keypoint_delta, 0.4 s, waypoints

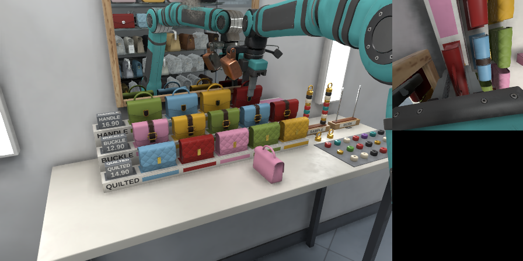R 178 249 919, -6 99 14, 37 15 -92, 30. Base. Camera 436, -1 40 92, 100 1 0

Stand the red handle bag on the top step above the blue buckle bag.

R500501500489496525510504476 B500500500
